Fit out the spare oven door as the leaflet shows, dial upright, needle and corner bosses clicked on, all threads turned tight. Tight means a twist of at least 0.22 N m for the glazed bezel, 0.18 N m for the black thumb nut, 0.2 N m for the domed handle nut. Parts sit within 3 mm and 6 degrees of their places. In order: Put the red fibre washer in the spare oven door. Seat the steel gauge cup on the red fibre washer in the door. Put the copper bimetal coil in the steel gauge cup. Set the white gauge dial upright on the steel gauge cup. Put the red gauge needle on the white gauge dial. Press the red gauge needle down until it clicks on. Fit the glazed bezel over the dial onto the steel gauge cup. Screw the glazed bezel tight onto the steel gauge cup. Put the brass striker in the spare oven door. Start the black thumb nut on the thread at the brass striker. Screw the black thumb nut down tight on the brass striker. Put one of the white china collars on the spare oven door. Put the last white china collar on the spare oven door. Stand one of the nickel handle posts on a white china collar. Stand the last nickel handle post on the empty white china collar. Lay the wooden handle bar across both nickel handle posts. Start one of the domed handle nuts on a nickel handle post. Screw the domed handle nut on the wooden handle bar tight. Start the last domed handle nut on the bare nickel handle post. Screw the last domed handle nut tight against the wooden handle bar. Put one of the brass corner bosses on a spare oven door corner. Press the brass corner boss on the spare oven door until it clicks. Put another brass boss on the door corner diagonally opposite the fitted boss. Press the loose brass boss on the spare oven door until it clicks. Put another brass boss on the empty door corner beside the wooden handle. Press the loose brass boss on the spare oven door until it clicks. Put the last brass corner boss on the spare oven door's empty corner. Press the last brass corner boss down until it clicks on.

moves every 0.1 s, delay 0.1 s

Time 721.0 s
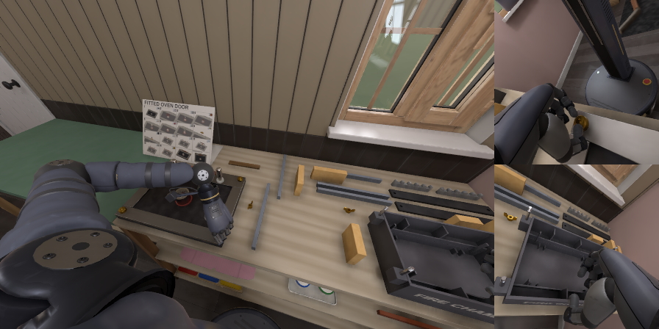C542 R626605271500600500561500580018t517524606i517570607m507544574r490540566l479539560e625579175 L476640314500600500453500588005t517468607i518440608m506457574r490459566l478461560e395572316 E528542

Lt501497498i501504498m500500499r500500499l500500499
L500502500t499502502i499496502m500500501r500500501
L500505500t499501501
L500506500i499497502l500500501e501498502
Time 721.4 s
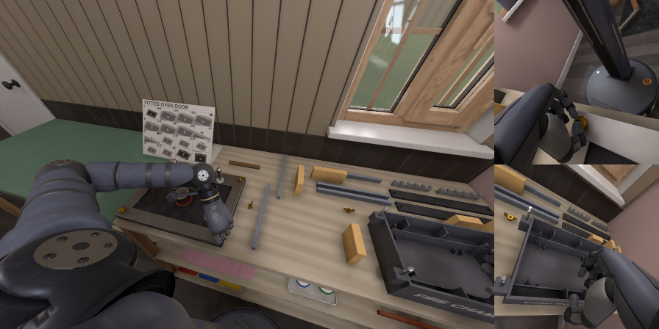C542 R626605271500600500561500580018t517524606i517570607m507544574r490540566l479539560e625579175 L476640314500600500453500588000t518465606i519442607m506457574r490460566l478461559e396573316 E528542

L500506500
L500507500
L499509500r500500499
L499511500t500501502
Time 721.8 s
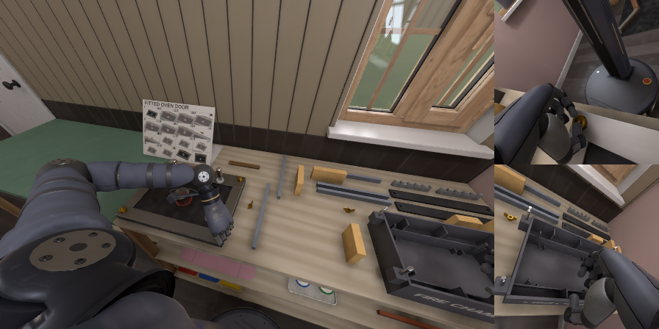C542 R626605272500600500561500580018t517524606i517570607m507544574r490540566l479539560e625579175 L476641314500600500453500588002t517465605i518441606m506457575r490460567l478461560e396572317 E528542

L499513500i499498502
L499514500t501498501i500501501m500500499l501500499
L499516499t501495500i501505500m500500497r500500497l501500497
L500500500t501490498i501510498
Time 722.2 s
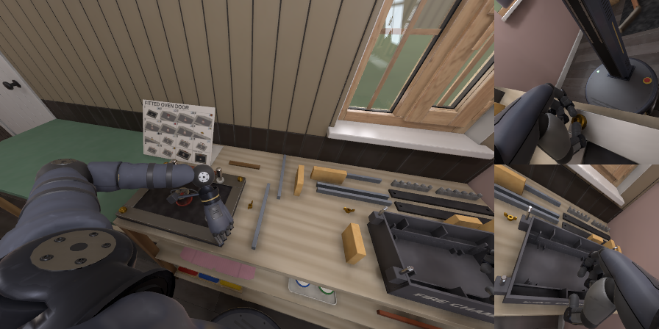C542 R626605272500600500561500580018t517524606i517570607m507544574r490540566l479539560e625580176 L476642315500600500453500588002t517465603i519440605m506457574r490460566l479461559e396572318 E528542

Lt502487496i502512496m500500497r500500497l501500497
Li502511495m500500497r500500497l501500497
Lt502486493i502512494m500500497
Lm500500497r500500497l500500498
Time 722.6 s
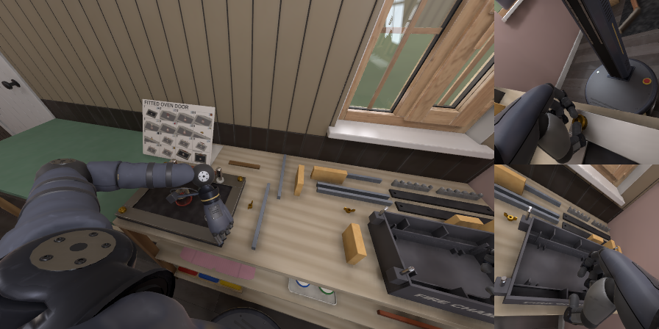C542 R626605271500600500561500580018t517524606i517570607m507544574r490540566l479539560e625579175 L476641314500600500453500588000t517464605i519442606m506457570r490460562l479461555e396572317 E528542

Lm500500497r500500497l500500498
Rt500493500i499508500 L499498500500498500500t501492496i501507497m500500499r500500499l500500499
Rt498486508i497516511 L499487502500494500500t500499500i500501500m500500502r500500501l500500501
Rt498484515i498514516 L498477507500486500500t500502500i500498500m500500502
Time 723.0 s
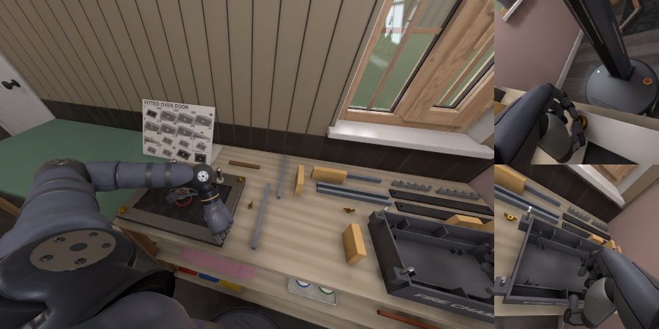C542 R626605271500600500561500580024t516520607i517574608m507544574r490540566l479539560e625579175 L476640314500600500451500587000t517461604i519445605m506457567r490460559l479461553e395572317 E528542

Rt499488514 L497473515500475500500t499511503i498488502m500500502r500500502
Rt500494508i500505506 L496475520500467500500t499518501i498482501m500500502r500500502l501501502
L495478522500465499500t498520506i497477508m500501503r500500502l501501503
Rt500499501 L495481522500465499500t498519513i498479517m500500504r500500502l500500502
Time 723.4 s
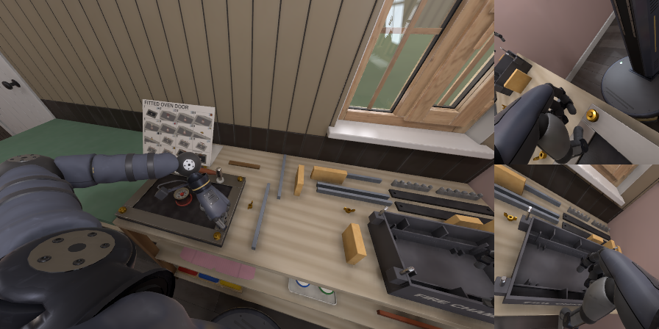C542 R626605271500600500561500580046t515505623i515588624m507544574r490540566l479539560e625579175 L475630321500600500422500562016t517475607i517430608m506457570r490460562l479461556e389564311 E528542

L496484521500465500500t499517516i499487514r500500502l500500502
L496485521500465500500i500493507r500500502
L496485521500465500500t500506504r500500502l500500502
L496486520500465500500
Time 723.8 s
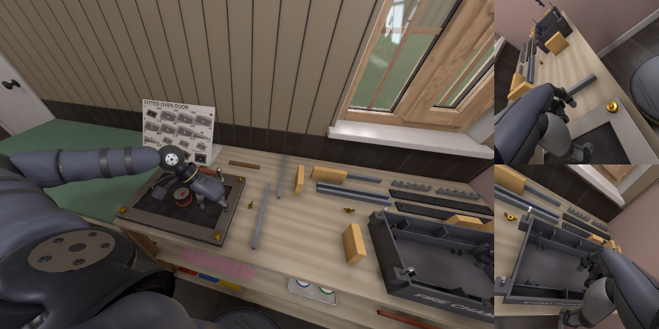C542 R626605271500600500561500580047t515505623i515590624m507544574r490540566l479539560e625579175 L473622330500600500401500515046t515495623i515412624m506457574r490460564l479462558e383556302 E528542

L496487520501465500500m500500501r500500501l500499501
L496487520500465500500
L496486521500465500500
L496486522500465500500
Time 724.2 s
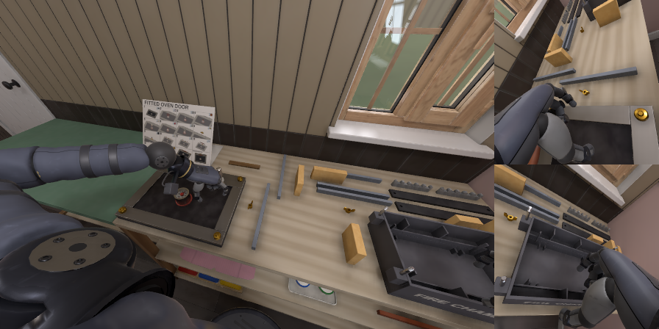C542 R626605271500600500561500580047t515504623i515590624m507544574r490540566l479539560e625579175 L472617339500600500407500464047t515496623i515411624m506457574r490460566l479461559e380551297 E528542

L496485522500464500500
L496484524500464500500
L495484526500465500500
L495484525500469500500
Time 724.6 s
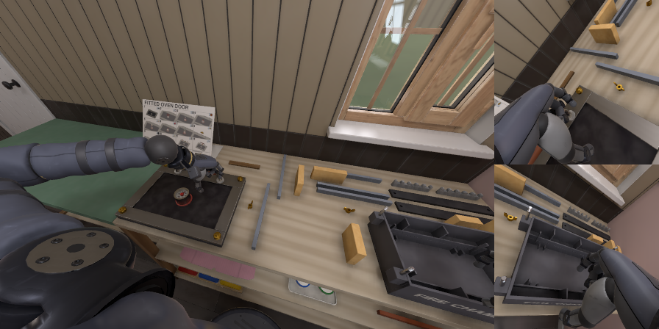C542 R626605271500600500561500580047t515504623i515590624m507544574r490540566l479539560e625579175 L470610349500600500437500422047t515496623i515411624m506457575r490460566l479461559e380551298 E528542

L496486522500475500500
L497490516500482500500
L499495508
hold
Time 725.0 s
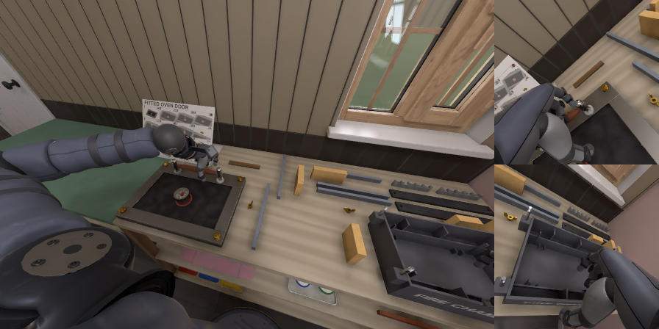C542 R626605271500600500561500580047t515504623i515590624m507544574r490540566l479539560e625579175 L468605357500600500466500406047t515496623i515411624m506457575r490460566l479461559e384556304 E528542

hold
hold
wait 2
L499501499
hold
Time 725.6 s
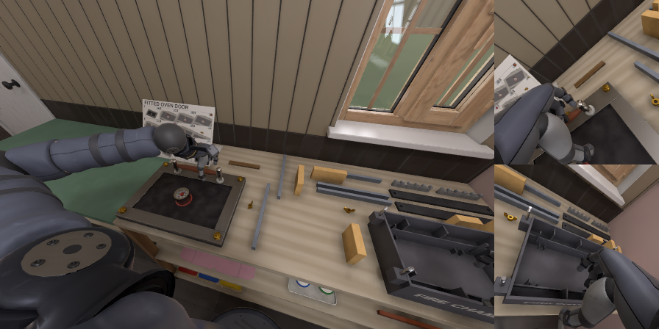C542 R626605271500600500561500580047t515504623i515590624m507544574r490540566l479539560e625579175 L468605357500600500466500406047t515496623i515411624m506457575r490460566l479461559e384556305 E528542

hold
hold
hold
hold
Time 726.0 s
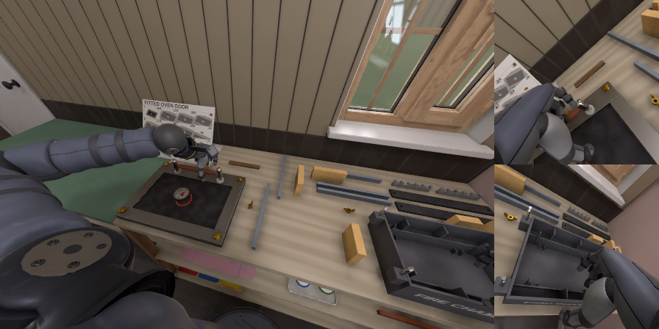C542 R626605271500600500561500580047t515504623i515590624m507544574r490540566l479539560e625579175 L468605357500600500466500406047t515496623i515411624m506457575r490460566l479461559e384556304 E528542

hold
hold
hold
hold
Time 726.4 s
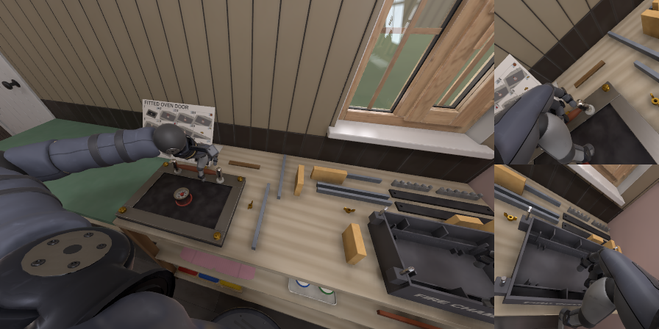C542 R626605271500600500561500580047t515504623i515590624m507544574r490540566l479539560e625579175 L468605357500600500466500406047t515496623i515411624m506457575r490460566l479461559e384556304 E528542

done
